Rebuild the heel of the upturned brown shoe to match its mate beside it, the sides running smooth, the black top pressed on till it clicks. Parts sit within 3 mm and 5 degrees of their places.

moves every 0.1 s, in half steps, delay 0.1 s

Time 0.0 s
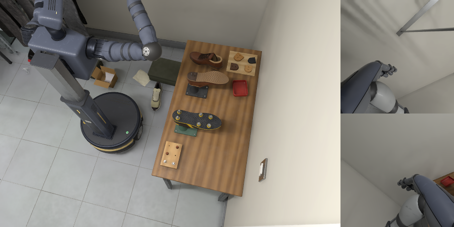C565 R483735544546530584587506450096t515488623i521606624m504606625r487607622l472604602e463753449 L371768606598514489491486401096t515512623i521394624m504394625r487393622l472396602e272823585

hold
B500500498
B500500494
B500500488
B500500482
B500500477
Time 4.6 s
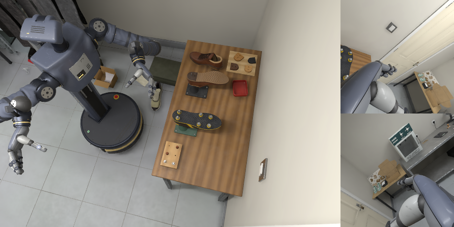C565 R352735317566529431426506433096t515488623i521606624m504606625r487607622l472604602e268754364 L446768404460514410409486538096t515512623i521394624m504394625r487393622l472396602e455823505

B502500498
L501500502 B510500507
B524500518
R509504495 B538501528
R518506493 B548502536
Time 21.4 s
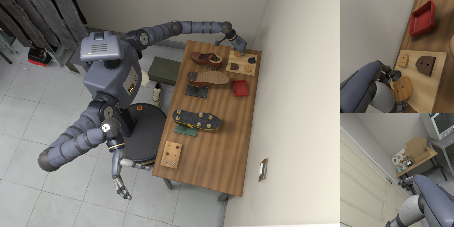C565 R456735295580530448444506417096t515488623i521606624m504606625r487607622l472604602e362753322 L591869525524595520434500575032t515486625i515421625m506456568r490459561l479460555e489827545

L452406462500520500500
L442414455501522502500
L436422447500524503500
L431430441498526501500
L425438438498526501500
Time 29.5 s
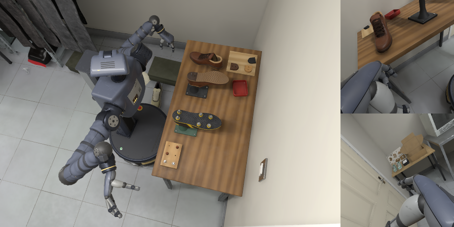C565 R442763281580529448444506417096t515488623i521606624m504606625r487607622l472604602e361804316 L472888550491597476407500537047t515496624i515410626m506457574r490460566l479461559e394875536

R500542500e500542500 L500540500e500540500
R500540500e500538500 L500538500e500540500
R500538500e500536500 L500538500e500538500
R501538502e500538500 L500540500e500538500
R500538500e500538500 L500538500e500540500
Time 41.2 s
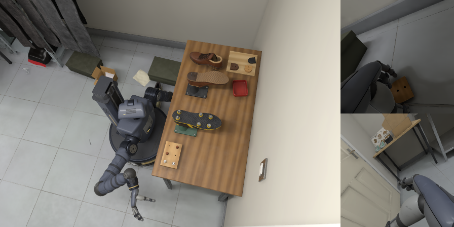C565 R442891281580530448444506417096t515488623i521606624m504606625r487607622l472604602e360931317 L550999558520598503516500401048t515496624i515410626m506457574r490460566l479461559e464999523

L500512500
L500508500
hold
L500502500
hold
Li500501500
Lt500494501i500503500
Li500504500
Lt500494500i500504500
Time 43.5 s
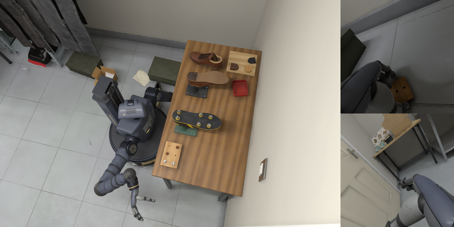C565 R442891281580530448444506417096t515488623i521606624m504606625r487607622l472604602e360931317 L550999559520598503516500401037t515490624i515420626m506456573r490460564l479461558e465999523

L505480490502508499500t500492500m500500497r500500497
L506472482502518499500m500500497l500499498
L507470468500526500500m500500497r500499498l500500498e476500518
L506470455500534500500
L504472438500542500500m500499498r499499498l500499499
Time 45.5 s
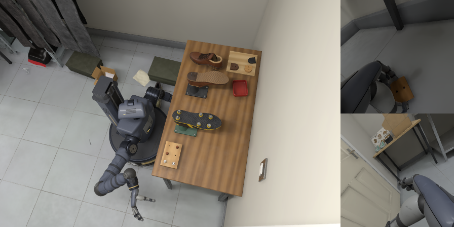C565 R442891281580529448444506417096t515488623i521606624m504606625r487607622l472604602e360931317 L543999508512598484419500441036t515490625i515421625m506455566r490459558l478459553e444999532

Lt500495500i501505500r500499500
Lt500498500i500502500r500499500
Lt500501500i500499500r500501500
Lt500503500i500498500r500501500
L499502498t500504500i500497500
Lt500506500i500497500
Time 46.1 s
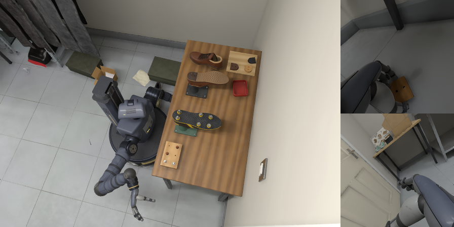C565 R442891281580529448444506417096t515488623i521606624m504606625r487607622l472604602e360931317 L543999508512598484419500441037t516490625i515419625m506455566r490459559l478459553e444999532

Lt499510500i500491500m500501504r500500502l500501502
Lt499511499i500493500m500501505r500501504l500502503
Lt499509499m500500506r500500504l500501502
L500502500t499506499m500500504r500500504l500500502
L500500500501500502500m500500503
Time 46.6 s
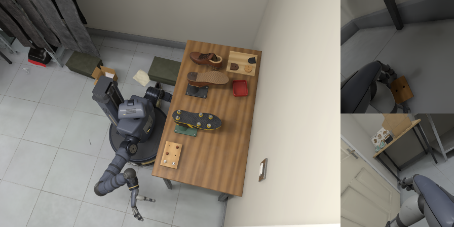C565 R442891281580530448444506417096t515488623i521606624m504606625r487607622l472604602e360931317 L543999508512598484419500441052t515500624i515410625m506456571r490460562l478460556e444999532

L502498499512498508500t500497500i500502500r500500503l501501504
L502496496523498517500t501490501i501507500m500500499r500500499l501501501
L505496493535498525500t501490501m500500497r500500497l501500498e556504473
L505498490544498533500t500498500i500497500m500500501r500500501l500500501
L505500490551500538500r500500502l500500502
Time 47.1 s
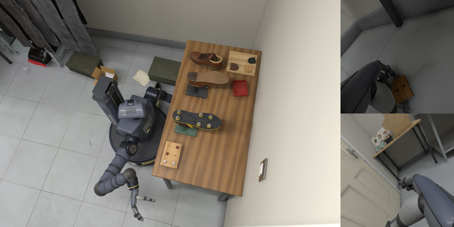C565 R442891281580530448444506417096t515488623i521606624m504606625r487607622l472604602e360931317 L543999508501600500420500440044t515495625i515416625m506456572r490460564l479461557e451999528

L506502489552500539500l500500502
L508502491551500538500t500501500r500500501
L506504492547500536500
L505506493542500533500
L505508493535500525500
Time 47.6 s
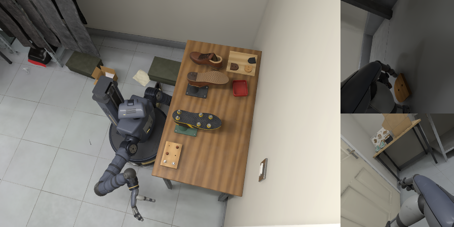C565 R442891281580530448444506417096t515488623i521606624m504606625r487607622l472604602e360931317 L543999507467583544420500440048t515497624i515410625m506456574r490460566l478461559e472999510

L503508495526500517500
L502506499515500511500
hold
hold
hold
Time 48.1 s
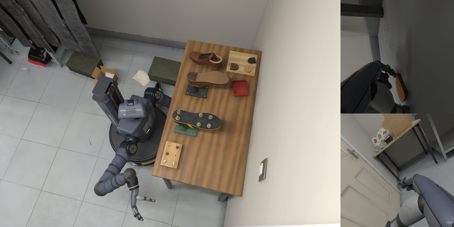C565 R442891281580530448444506417096t515488623i521606624m504606625r487607622l472604602e360931317 L543999507455567559420500440048t514497624i515410625m506456574r490460566l478461559e481999498

L500500500500500500500t501495500i500505500
hold
Lt501495500i500505500
Lt501495500i500505500
Lt500495500i500505500
Li500505500
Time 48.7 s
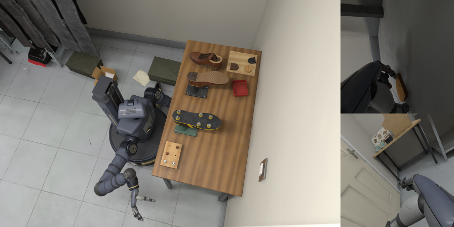C565 R442891281580530448444506417096t515488623i521606624m504606625r487607622l472604602e360931317 L543999507455567559420500440041t514492624i515416625m506456574r490460566l478461559e481999499

Lt501496500i500505500
Lt501499500i500502500
Lt501494500i501505500m500500498r500500498l501500499
Lt501492500i501507500m500500497r500500497l501500497
L500498500m500500497r500500497
L500494500i501508499m500500497r500500497l500500497
L498486501491500492500t500492499m500500497r500500497
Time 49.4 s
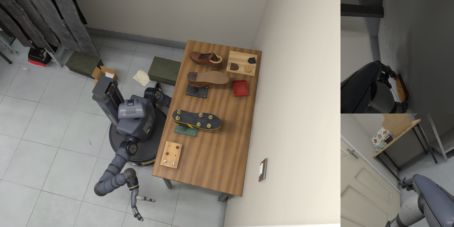C565 R442891281580530448444506417096t515488623i521606624m504606625r487607622l472604602e360931317 L543999507455567559420500440035t515489624i515420626m506456572r490460563l479461557e481999499

L497476503472500480500m500500497r500500497l500499498
L495472507460500472500
L495476510456500467500t500492500m500500497r500499498l500499498
L494484508456500467500e437506573
L494488508456500467500e437502568
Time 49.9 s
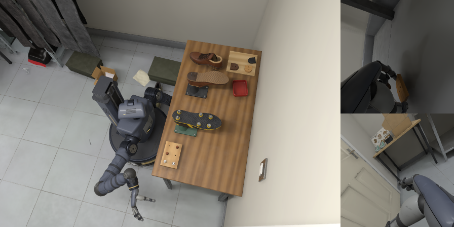C565 R442891281580530448444506417096t515488623i521606624m504606625r487607622l472604602e360931317 L543999507471587539420500440035t515489624i515420625m506456567r490460560l478460554e469999514

L494490508456500467500m500499498r500499499l500499499e433498560
L494492508457500469500
L494494508457500469500
L494496508456500467500
L495496510456500467500
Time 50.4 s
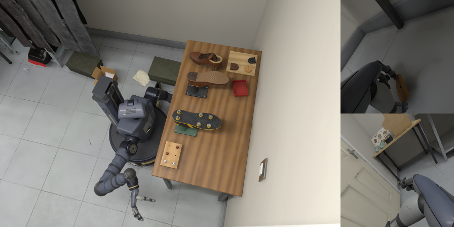C565 R442891281580530448444506417096t515488623i521606624m504606625r487607622l472604602e360931317 L542999507500600499420500440036t515489624i515420625m506455564r490458558l478458552e450999530

L495496510456500467500
L494498508456500467500
L492500507456500467500e443488517
L494500508457498466500e454490511
L495502507457498466500e464494505
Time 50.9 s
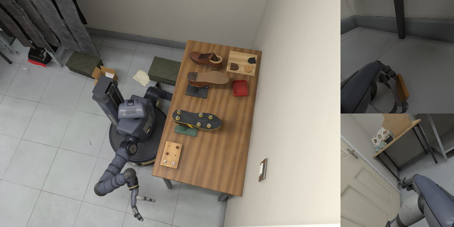C565 R442891281580530448444506417096t515488623i521606624m504606625r487607622l472604602e360931317 L542999508530586459420500440036t514489624i515420625m506455564r490458558l478458552e433999537

L495506504456500467500e477496501
L497506505454502466500
L497508505465500472500
L497512503484500487500
L499514498
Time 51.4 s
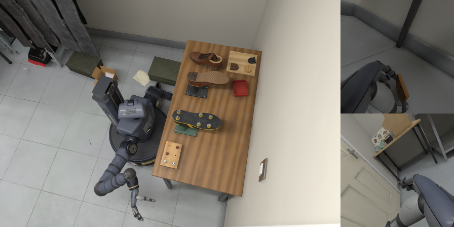C565 R442891281580530448444506417096t515488623i521606624m504606625r487607622l472604602e360931317 L542999509552552432420500440036t514489624i515420625m506455564r490458558l478458552e428999538

L502512499500500500500
L502508499
hold
hold
Lt501494500i500505500r500499499
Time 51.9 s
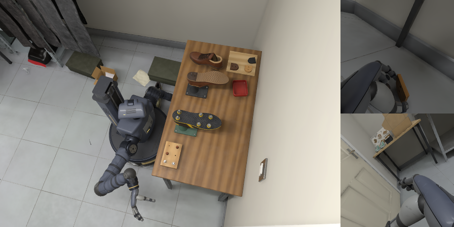C565 R442891281580530448444506417096t515488623i521606624m504606625r487607622l472604602e360931317 L542999509552550431420500440036t515489624i515420625m506455564r490458558l478458552e429999537

Lt500498500i500502500r500500499
Lt500501500i500499500r500501500
Lt499502500i500498500r500500501
Lt500503500i500497500
Lt500504500i500496500
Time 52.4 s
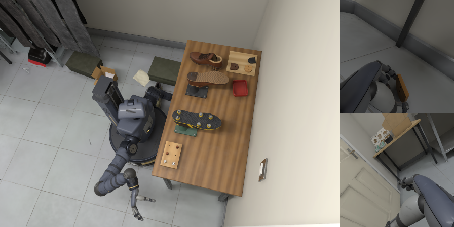C565 R442891281580530448444506417096t515488623i521606624m504606625r487607622l472604602e360931317 L542999509552550431420500440039t515491625i515418625m506455564r490458558l478458552e429999537

Lt500506500i500492500m500501504r500500502l500501501
L500500500i500493500m500500506l501503503
Lm500500506l500501503
Lm500500505r499500502l500500502
Lm500501504l500500502
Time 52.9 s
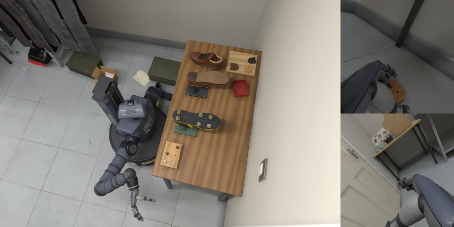C565 R442891281580530448444506417096t515488623i521606624m504606625r487607622l472604602e360931317 L542999509552550431420500440049t515497625i515410625m506456571r490458560l478460555e429999537

L500494500r500500502
L500488500501500502500r500500502l500500502
L500480500509500508500r500500502
L502476499520500514500r500500502l501500502
L500476497535500525500
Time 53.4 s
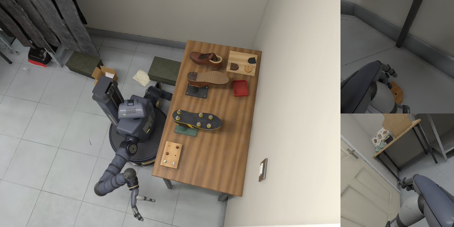C565 R442891281580530448444506417096t515488623i521606624m504606625r487607622l472604602e360931317 L542999509550556434420500440049t515497625i515410625m506457574r490458563l478460558e428999538

L500480497547500536500r500501501
L502484496554500541500r500501501l500500501
L503490495558500542500
L503494492559500544500r500501501
L505498493559500544500
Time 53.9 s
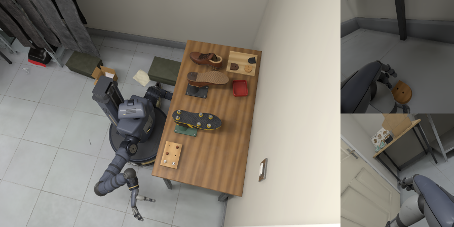C565 R442891281580530448444506417096t515488623i521606624m504606625r487607622l472604602e360931317 L541999509523592470420500440049t515497625i515410625m506457574r490459565l478461559e433999538

L505502493558500542500e594510471
L503504495555500542500
L505502496547500536500
L503502495538500528500
L502502496525500520500
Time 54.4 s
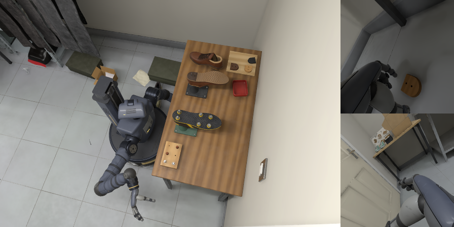C565 R442891281580530448444506417096t515488623i521606624m504606625r487607622l472604602e360931317 L540999509488598517420500440049t515497625i515410625m506457574r490460566l478461559e456999529

L500502497513500512500
L502502499
hold
hold
hold
L500500500499512498500i500502500
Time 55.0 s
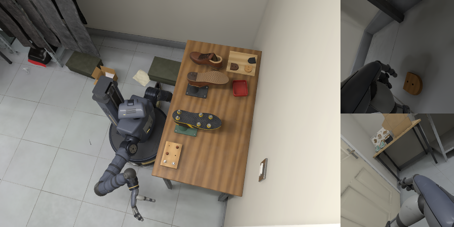C565 R442891281580530448444506417096t515488623i521606624m504606625r487607622l472604602e360931317 L540999509480594526420500440049t515497625i515410625m506457574r490460566l478461559e461999525

L500498500497528497500t501495500i500506500m500500499r500500499l501500499
L503500500495544497500t501498500i500503500m500500501r500499500l501500500
L506504500492556497500t500497500i500503500m500500501r500499500
L506506500492562497500i500499500r500500501l500500501e483458573
L506508500490562498500
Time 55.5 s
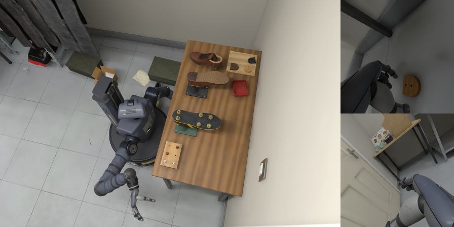C565 R442891281580530448444506417096t515488623i521606624m504606625r487607622l472604602e360931317 L541999509492596527404500472043t515494625i515414625m506457574r490459566l479461559e457999535

L507512502489562499500
L507516502490560501500
L504514502490550501500
L501514502493536501500
L501518502496520501500
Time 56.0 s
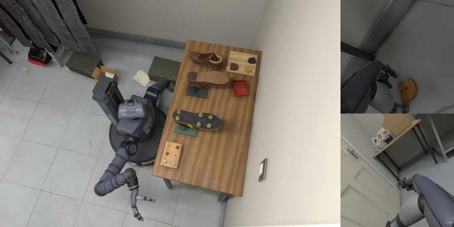C565 R442891281580530448444506417096t515488623i521606624m504606625r487607622l472604602e360931317 L543999509505598520403500524043t515493625i515413625m506457575r490460566l479461560e457999551

L501522502
L500522500
L500518500
L501514502
L500510500
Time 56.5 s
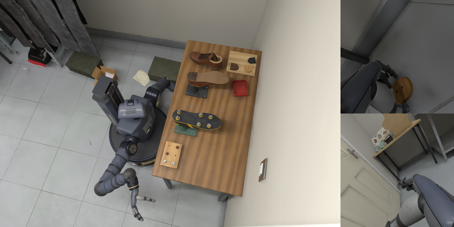C565 R442891281580530448444506417096t515488623i521606624m504606625r487607622l472604602e360931317 L544999509505598519404500530043t515493625i515413625m506457575r490460566l479461560e458999551

hold
L500504500
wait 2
Lt501497500i500504500
Lt500496500i500505500
L498502501
Li500505500
Lt500496500i500505500
Li500505500
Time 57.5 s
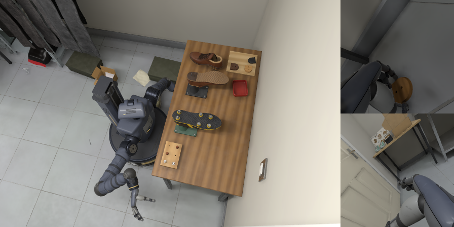C565 R442891281580530448444506417096t515488623i521606624m504606625r487607622l472604602e360931317 L544999509506598518404500529039t514491624i515417625m506457575r490460566l479461560e458999550

Lt501496500i501505500
Lt501496500i501505500
Lt501496500i501505500
Lt500496500i500505500
Lt500498500i500503500
Lt501496500i501505500m500500497r500500497l500500498
hold
L497498503t501495500i501506500m500500497r500500497l500500497
L494490502m500500497r500500497
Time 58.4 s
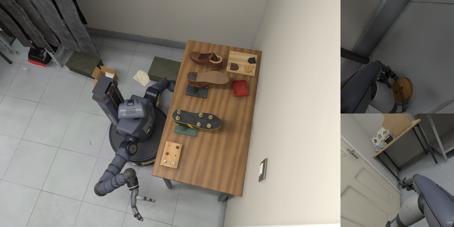C565 R442891281580530448444506417096t515488623i521606624m504606625r487607622l472604602e360931317 L544999510506598518404500529033t515487625i515421626m506457572r490460564l479461558e458999550

L491474502t500495499i500506499m500500497l501500498
L489460502t500494499m500500497r500499498l501499498
L484444503
L481430503e498450541
L480414501498502501500
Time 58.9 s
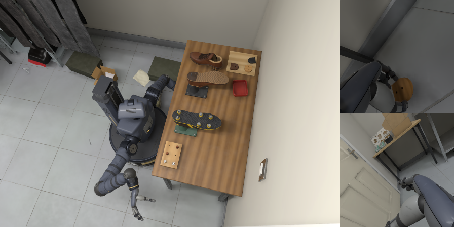C565 R442891281580530448444506417096t515488623i521606624m504606625r487607622l472604602e360931317 L540999510506598518404500529033t515487624i515422625m506456568r490459561l479460555e456999556

L480400499496504501500
L485392492496506501500
L488394486494508502500
L491394481493508504500
L495394476491510505500
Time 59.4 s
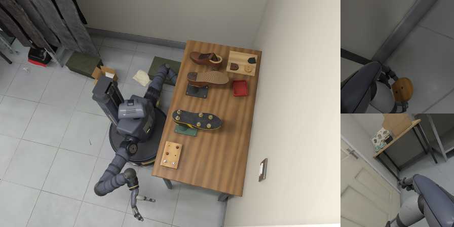C565 R442891281580530448444506417096t515488623i521606624m504606625r487607622l472604602e360931317 L536999508506599514406501534033t515487624i515422625m506457568r490459561l479460555e459978568

L494394471491514505500e503446513
L489396472490516506500e477498507
L473404487487516509500
L453416504485520507500
L433442529488518508500
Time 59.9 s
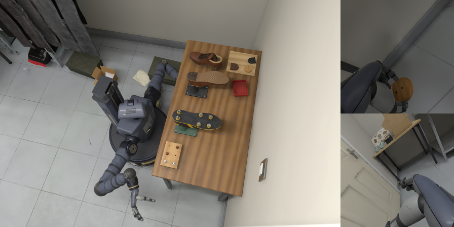C565 R442891281580530448444506417096t515488623i521606624m504606625r487607622l472604602e360931317 L531999502502600503412500547033t515487624i515422625m506457568r490459561l479460555e456969571

L420468551491514508500e380572487
L415488563492510507500e372578471
L413498567494508505500e376578454
L413504567495506504500e385560446
L414508569497504505500e397552439
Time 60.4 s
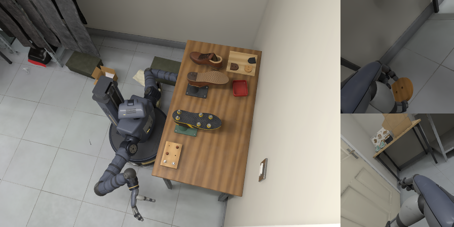C565 R442891281580530448444506417096t515488623i521606624m504606625r487607622l472604602e360931317 L508999516498600495418501557033t515487624i515422625m506457568r490459561l479460555e425988565

L416510570498504504500e411550431
L418512571498504504500e423540432
L418512571e429520442
L420512569e443522441
L427512563e455518449
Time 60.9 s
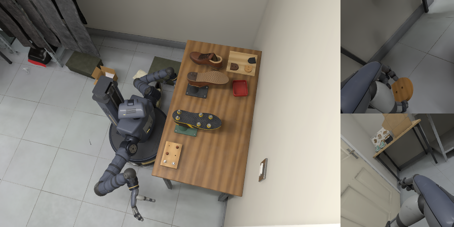C565 R442891281580530448444506417096t515488623i521606624m504606625r487607622l472604602e360931317 L485999535496600494419500559033t515487624i515422625m506457568r490459561l479460555e400999548

L440512552
L452510542
L464508531t499495500r500499499l500500499
L476506521
L486504512
